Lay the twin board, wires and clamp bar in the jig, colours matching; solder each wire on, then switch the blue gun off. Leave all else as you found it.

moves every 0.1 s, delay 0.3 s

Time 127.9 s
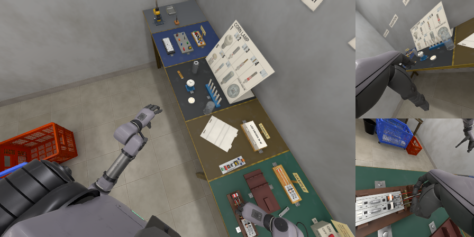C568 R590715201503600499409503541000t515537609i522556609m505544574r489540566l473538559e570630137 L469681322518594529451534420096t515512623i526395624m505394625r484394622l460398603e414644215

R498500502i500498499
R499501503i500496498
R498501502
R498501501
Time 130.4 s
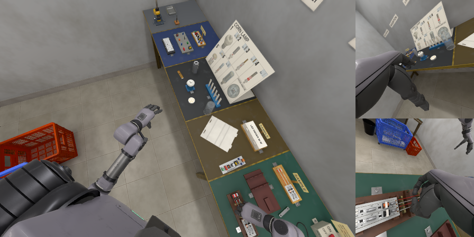C568 R588710201503600499409504541000t515537609i522556610m505544574r489540566l473538559e571627134 L469681322518594529451534420096t515512623i526395624m505394625r484394622l460398603e414644215

R502493501
hold
hold
hold
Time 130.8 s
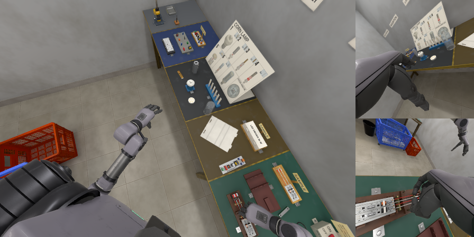C568 R590703202503600499409504541000t515537609i522556610m505544574r489540566l473538559e577620132 L469681322518594529451534420096t515512623i526395624m505394625r484394622l460398603e414644215

R505499499500504500500t500498500i500502500
R510498499500509499500t500494500i500505500
R515498498500517498500t501491500i501508500
R517498499501522497500t501492500i501507500
R519498498501527496500
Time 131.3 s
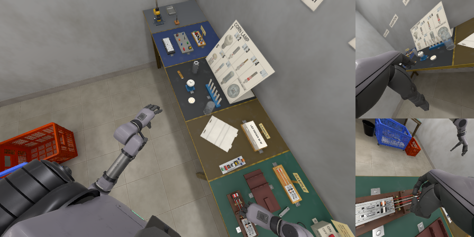C568 R591703202503600499409503542000t515537609i522557610m505544574r489540566l473538559e579619131 L469681322518594529451534420096t515512623i526395624m505394625r484394622l460398603e414644215

R519498499502530494500
R517499499503531493500
R515500499504531493500
R514500498504530493500
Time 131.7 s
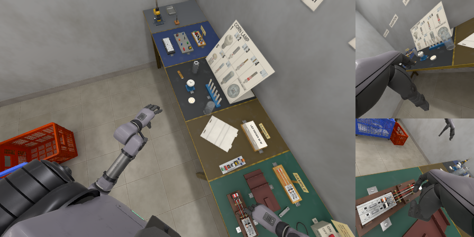C568 R598702201507600497426507567011t516528609i523565610m505544574r489540566l473538559e585609127 L469681322518594529451534420096t515512623i526395624m505394625r484394622l460398603e414644215

R512500499505529493500
R511500500506530493500
R511500499506530493500
R512501499506529493500
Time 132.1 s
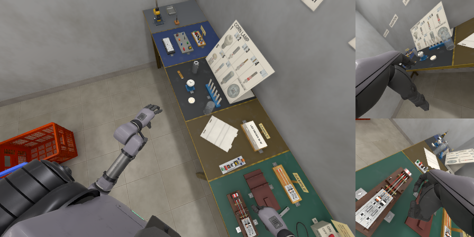C568 R605701201515599497462509592012t516527609i523565610m505544574r489540566l473538559e584602122 L469681322518594529451534420096t515512623i526395624m505394625r484394622l460398603e414644215

R512501499506528493500
R511501500506527493500
R510501499507528494500
R511501500507528495500
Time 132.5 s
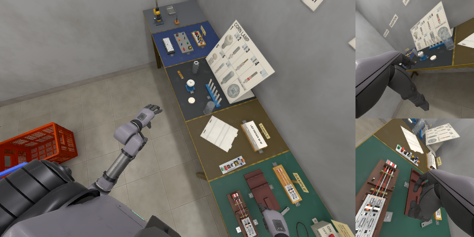C568 R610701201522598497504502600012t516527609i523565610m505544574r489540566l473538559e570609117 L469681322518594529451534420096t515512623i526395624m505394625r484394622l460398603e414644215

R512501500508529495500
R512500500508530496500
R512500500508530497500
R513500500508531498500
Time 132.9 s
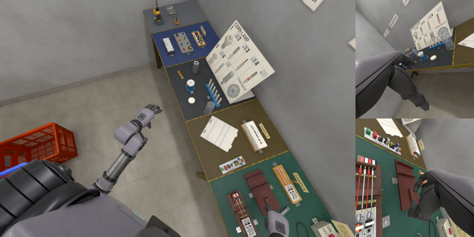C568 R615701200528596496542492591012t516527609i523565610m505544574r489540566l473538559e558618118 L469681322518594529451534420096t515512623i526395624m505394625r484394622l460398603e414644215

R513500500508531498500
R513500500507530499500
R513500500507530499500
R514500500506531500500
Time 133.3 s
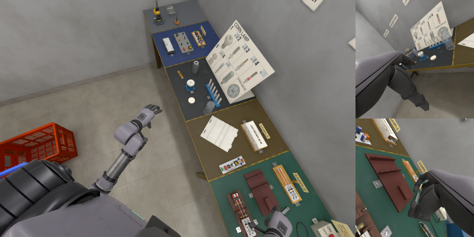C568 R620701200529595494575481563012t516527609i523565610m505544574r489540566l473538559e550626123 L469681322518594529451534420096t515512623i526395624m505394625r484394622l460398603e414644215

R514500500506532501500
R514501500505531501500
R514501499504531501500
R515502499504531501500
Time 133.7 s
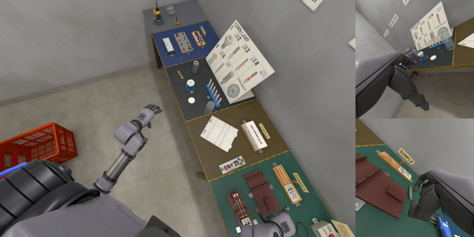C568 R626701200527596492594475523012t516527609i523565610m505544574r489540566l473538559e546636133 L469681322518594529451534420096t515512623i526395624m505394625r484394622l460398603e414644215

R515502500503531501500
R516503500502531501500
R517505500502532501500
R518506500502531500500
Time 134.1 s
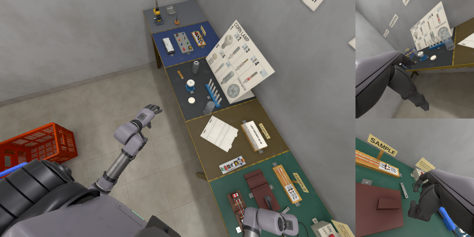C568 R631702199521597489595477477012t516527609i523565610m505544574r489540566l473538559e548643147 L469681322518594529451534420096t515512623i526395624m505394625r484394622l460398603e414644215

R518507499501531500500
R517510499501530499500
R517511500501526498500
R513510500500519498500
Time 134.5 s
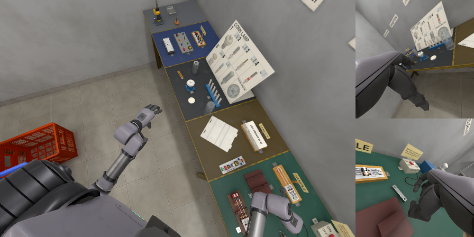C568 R638704199514598485575479438012t516527609i523565610m505544574r489540566l473538559e556647163 L469681322518594529451534420096t515512623i526395624m505394625r484394622l460398603e414644215

R509508499500512499500
R505505499500506499500
R502502499500502500500
hold
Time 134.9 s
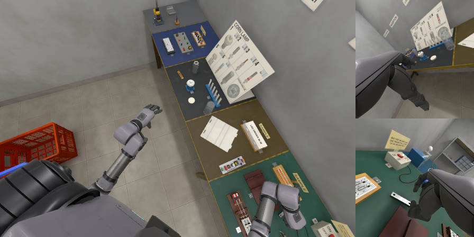C568 R644708199510598482547479414012t516527609i523565610m505544574r489540566l473538559e566646179 L469681322518594529451534420096t515512623i526395624m505394625r484394622l460398603e414644215

hold
hold
R502503501502500501500
R505506502505500502500
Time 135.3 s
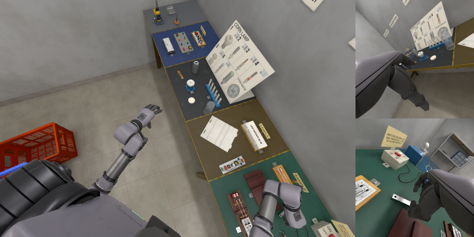C568 R646709198509598481542479412012t516527609i523565610m505544574r489540566l473538559e568645182 L469681322518594529451534420096t515512623i526395624m505394625r484394622l460398603e414644215

R509510502509500504500
R510513502511501505500
R510513502510501504500
R507512502508500503500
R504511501505500503500
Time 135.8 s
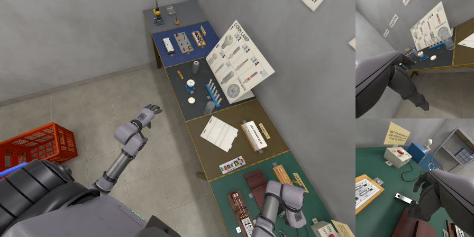C568 R647712199506599488543486411012t516527609i523565610m505544574r489540566l473538559e570645181 L469681322518594529451534420096t515512623i526395624m505394625r484394622l460398603e414644215

R503510500503500502500
R502509501
R500509500
hold
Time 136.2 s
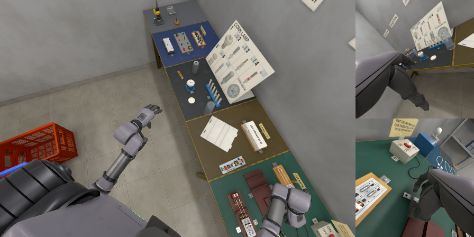C568 R650717200501600499542499409012t516527609i523565610m505544574r489540566l473538559e573643182 L469681322518594529451534420096t515512623i526395624m505394625r484394622l460398603e414644215

hold
hold
hold
Rt500504500i500498500
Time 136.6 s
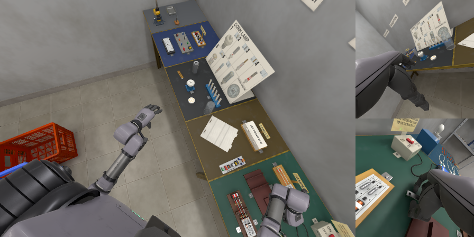C568 R650721201500600500542500409012t516527609i523565610m505544574r489540566l473538559e574643184 L469681322518594529451534420096t515512623i526395624m505394625r484394622l460398603e414644215

Rt500507500i500495500
hold
Rt500503500i500495500
Rt500496499i500495500
Rt500497499i500499500
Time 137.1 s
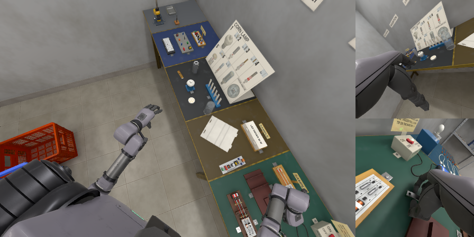C568 R650720201500600500542500409008t516530609i522563610m505544574r489540566l473538559e574643184 L469681322518594529451534420096t515512623i526395624m505394625r484394622l460398603e414644215

Rt500501498i500498498
Rt501506498i500496497m500500497r500500497l500500498
Rt501510497i500492496
R500497500m500500497r500500497l500500497
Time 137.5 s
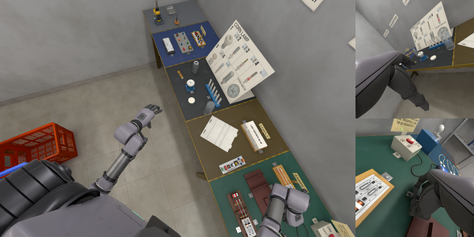C568 R651720200500600500542500409006t516530608i522558610m505544574r489540566l473538559e574643184 L469681322518594529451534420096t515512623i526395624m505394625r484394622l460398603e414644215

R500493500m500500497r500500497
R501489500m500500497l500500498
R501486500i499492496m500500497r500500497l500500498
R500483500m500500497r500501497l500500498
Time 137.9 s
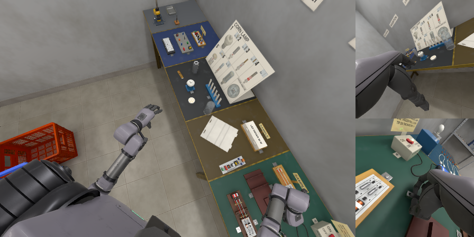C568 R650720201500600500542500409002t516534607i522557609m505544571r489540563l473538557e574643183 L469681322518594529451534420096t515512623i526395624m505394625r484394622l460398603e414644215

R500484500
R500489500m500500497r500501497l500501498
hold
hold
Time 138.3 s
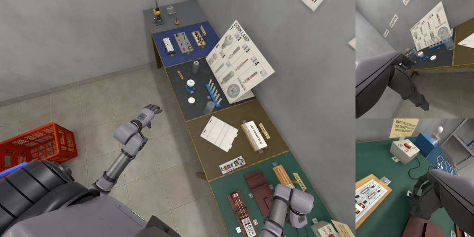C568 R650715201500600500542500409002t515534608i522557609m505544567r489540559l473538554e574643180 L469681322518594529451534420096t515512623i526395624m505394625r484394622l460398603e414644215

Rm500501498r500501499l500501499
R500499500
R497496500500497500500
R493491500500493500500r500501500l500501499
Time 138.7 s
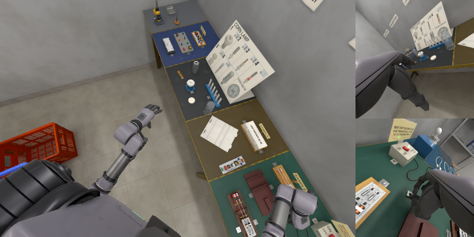C568 R650712201500600500542500409002t515534608i522557609m505544564r488541556l473539552e574642178 L469681322518594529451534420096t515512623i526395624m505394625r484394622l460398603e414644215

R487486499500486499500
R482484499501481499500
R478484499501475498500
R476486500501471497500
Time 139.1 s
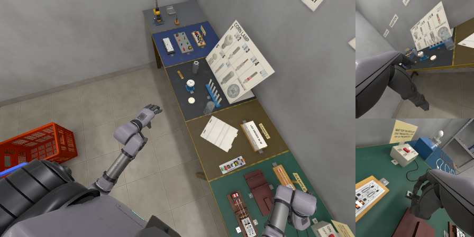C568 R649709201500600500548500412002t515534608i522557609m505545563r488543556l472540551e572643175 L469681322518594529451534420096t515512623i526395624m505394625r484394622l460398603e414644215

R476490500500470497500
R477492500500470497500
R478495500500471497500
R479496499500470496500
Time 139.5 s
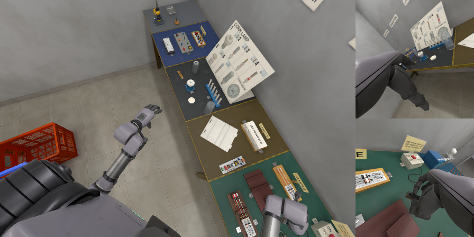C568 R639703201504600502577498436002t515534608i522557609m505545563r488543556l472540551e564643158 L469681322518594529451534420096t515512623i526395624m505394625r484394622l460398603e414644215

R479498499499470496500
R479499499499469497500
R480501500499470498500
R481500500499470498500
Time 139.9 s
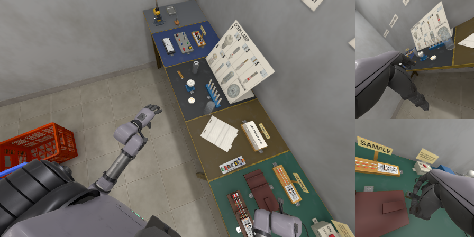C568 R630701200508600503596493474002t515534608i522557609m505545563r488543556l472540551e555639142 L469681322518594529451534420096t515512623i526395624m505394625r484394622l460398603e414644215

R481500500498469498500
R481500499498469498500
R481500500498470499500
R481501500498470500500
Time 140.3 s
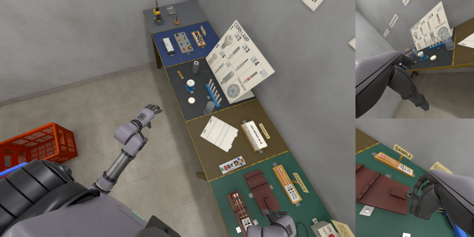C568 R622701201510599504598490518002t515534608i522557609m505545563r488543556l472540551e551632129 L469681322518594529451534420096t515512623i526395624m505394625r484394622l460398603e414644215

R482501500498470501500
R482500499498470502500
R482500499498470502500
R481500500499471502500
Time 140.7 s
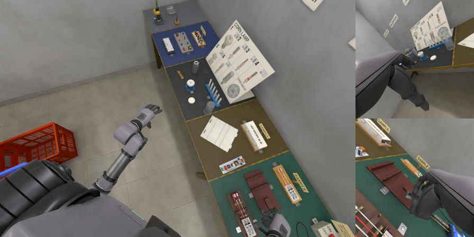C568 R614701201510599505581490558002t515534608i522557609m505545563r488543556l472540551e553622120 L469681322518594529451534420096t515512623i526395624m505394625r484394622l460398603e414644215

R481501500499473502500
R481502500499474502500
R481502500499474501500
R482503500499476501500
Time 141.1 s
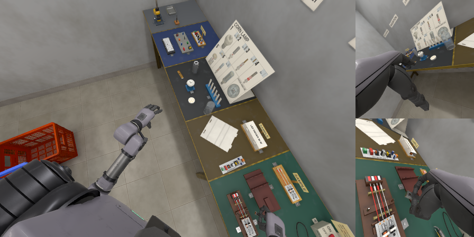C568 R605701201505600505550493586002t515534608i522557609m505545563r488543556l472540551e559614115 L469681322518594529451534420096t515512623i526395624m505394625r484394622l460398603e414644215

R480505499499476501500
R478506500499477501500
R477508500499479501500
R479510500499482501500
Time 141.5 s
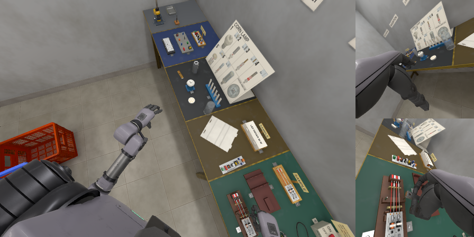C568 R597702201502600505516494598002t515534608i522557609m505545563r488543556l472540551e565609114 L469681322518594529451534420096t515512623i526395624m505394625r484394622l460398603e414644215

R486512499500489501500
R494512500500495501500
R498508500
hold
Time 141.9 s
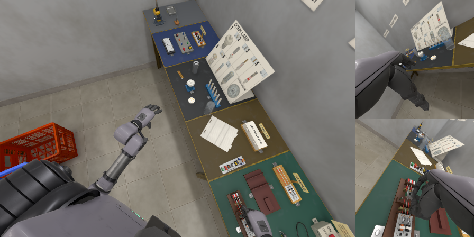C568 R588706200500600505488495599002t515534608i522557609m505545563r488543556l472540551e567609115 L469681322518594529451534420096t515512623i526395624m505394625r484394622l460398603e414644215

hold
hold
R501500500
hold
hold
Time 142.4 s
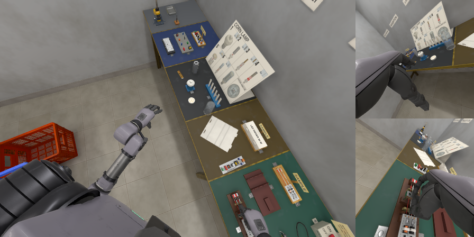C568 R587709200499600505486495599002t515534608i522557609m505545563r488543556l472540551e565612117 L469681322518594529451534420096t515512623i526395624m505394625r484394622l460398603e414644215

hold
R500504499
R501507499500499500500
R501510499
R501509500
R500509500
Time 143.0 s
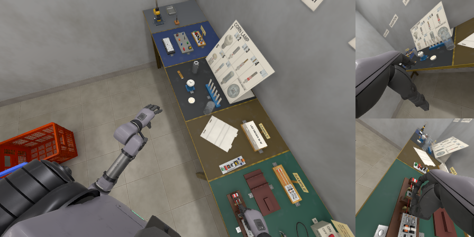C568 R587710200499600505487495599002t515534608i522557609m505545563r488543556l472540551e565612117 L469681322518594529451534420096t515512623i526395624m505394625r484394622l460398603e414644215

R499509500
hold
hold
hold
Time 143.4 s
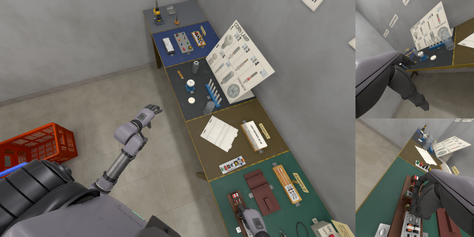C568 R587714200499600505486495599002t515534608i522557609m505545563r488543556l472540551e563616118 L469681322518594529451534420096t515512623i526395624m505394625r484394622l460398603e414644215

R500500500
Rt501505498i499494496
Rt501502499i500498499
Rt500499500i500501500
hold
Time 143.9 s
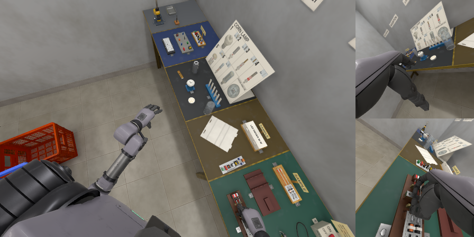C568 R587715200499600505486495599002t515534608i522557609m505545563r488543556l472540551e562617119 L469681322518594529451534420096t515512623i526395624m505394625r484394622l460398603e414644215

Rt500499500i500501500
Rt500499500i500501500
Rt500497500i500503500
Rt500495500i500504500
Rt500497500i500504500m500499502r500499502l500499502
Rm500499505r500498504l500499503
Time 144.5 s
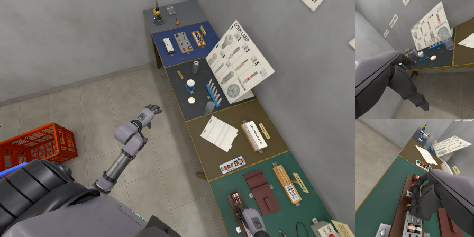C568 R587715200499600505486495599005t515532608i522559610m505545563r488543556l472540551e562617119 L469681322518594529451534420096t515512623i526395624m505394625r484394622l460398603e414644215

Rl500499503
Rt500499501
R501499500
R501494499
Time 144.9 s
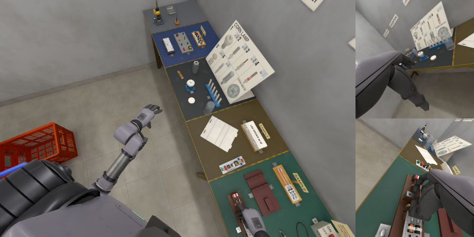C568 R587715200499600505486495599010t515529608i522563610m505544565r488542558l472539553e562617119 L469681322518594529451534420096t515512623i526395624m505394625r484394622l460398603e414644215

R501488499
R503481500m500500502r500500502l500499501
R505476501m500500504r500499504l500499503
R505477501m500500505r500499504l500499504
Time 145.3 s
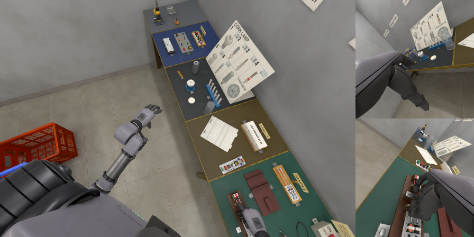C568 R587714200499600505486495599010t515529608i522564610m505544568r488541560l473539554e563616119 L469681322518594529451534420096t515512623i526395624m505394625r484394622l460398603e414644215

R503481501t500501500r500499504
R501490501m500500503l500500502
hold
Rl500500501
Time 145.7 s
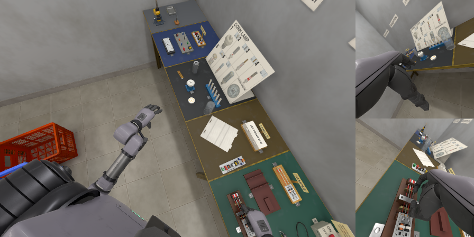C568 R589705200499600505485495599011t515528609i522564610m505544571r489540563l473538557e571607116 L469681322518594529451534420096t515512623i526395624m505394625r484394622l460398603e414644215

hold
R499500500 L500500501t500499501i500501501m500502500r500502500l500501501
R495498503501500498500 L500503505499497500500t500495501i500505501m500505500r500505500l501504502
R488496508502500496500 L500506511498492500500t500492501i499508501m500508500r501508500l501506503
R479494513504500493500 L500509516496486499500t500490501i499509500m500510500r501510500l502507503
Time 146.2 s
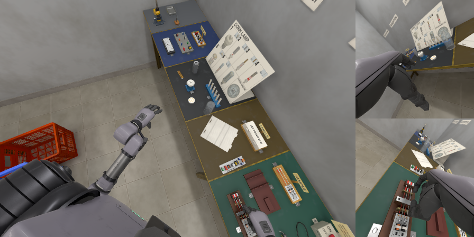C568 R589702200499600505486495599010t515529609i522564610m505544574r489540566l473538559e573604116 L469681322518594529451534420096t515512623i526395624m505394625r484394622l460398603e414644215

R473492518505500491500 L500511521494479499500t500494500i500506499m500511500r501511500l501506503
R472492520501501498500 L499512523493474500500t500495500m500505500r500505500l501506502
R475492521497500506500 L500512523493470500500t500495500i500499499m500504500r500504500l501504502
R481493518496500508500 L503511522494469500500i500501499l500502501
